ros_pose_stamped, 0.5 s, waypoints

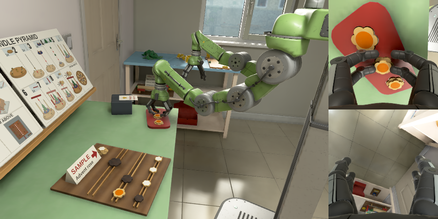R 594 -330 129, 0 0 -100, 60 80 0, 126, tips 18 -74 147, 18 74 147, -18 74 147, -18 -74 147. L 608 63 16, -1 0 -100, -99 -11 0, 20, tips 19 21 130, 18 -15 129, -18 -23 131, -18 22 131. Base. Camera 25 1065 566, 44 -80 -41, -86 -50 5
right_pose: {position: {x: 0.5942, y: -0.3303, z: 0.1295}, orientation: {x: 0.318, y: 0.948, z: 0.000, w: 0.001}}
right_gripper: {position: 0.1261}
right_thumb: {thumb_x: 0.0184, thumb_y: -0.0739, thumb_z: 0.1467}
right_index: {index_x: 0.0184, index_y: 0.0737, index_z: 0.1467}
right_middle: {middle_x: -0.0184, middle_y: 0.0737, middle_z: 0.1467}
right_ring: {ring_x: -0.0184, ring_y: -0.0737, ring_z: 0.1467}
left_pose: {position: {x: 0.6076, y: 0.0634, z: 0.0156}, orientation: {x: 0.745, y: -0.667, z: -0.002, w: 0.001}}
left_gripper: {position: 0.0200}
left_thumb: {thumb_x: 0.0185, thumb_y: 0.0206, thumb_z: 0.1300}
left_index: {index_x: 0.0184, index_y: -0.0154, index_z: 0.1293}
left_middle: {middle_x: -0.0184, middle_y: -0.0226, middle_z: 0.1308}
left_ring: {ring_x: -0.0184, ring_y: 0.0219, ring_z: 0.1310}
base: {forward: 0.0000, left: 0.0000, turn_left: 0.000}

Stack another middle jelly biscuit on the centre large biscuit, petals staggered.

right_pose: {position: {x: 0.5941, y: -0.3302, z: 0.1295}, orientation: {x: 0.318, y: 0.948, z: 0.000, w: 0.001}}
right_index: {index_x: 0.0184, index_y: 0.0736, index_z: 0.1467}
right_middle: {middle_x: -0.0184, middle_y: 0.0736, middle_z: 0.1467}
right_ring: {ring_x: -0.0184, ring_y: -0.0736, ring_z: 0.1467}
left_pose: {position: {x: 0.6071, y: 0.0642, z: 0.0146}, orientation: {x: 0.745, y: -0.667, z: -0.002, w: 0.001}}
left_gripper: {position: 0.0365}
left_thumb: {thumb_x: 0.0185, thumb_y: 0.0287, thumb_z: 0.1310}
left_index: {index_x: 0.0184, index_y: -0.0286, index_z: 0.1313}
left_middle: {middle_x: -0.0184, middle_y: -0.0286, middle_z: 0.1308}
left_ring: {ring_x: -0.0184, ring_y: 0.0279, ring_z: 0.1310}
base: {forward: 0.0000, left: 0.0001, turn_left: 0.000}
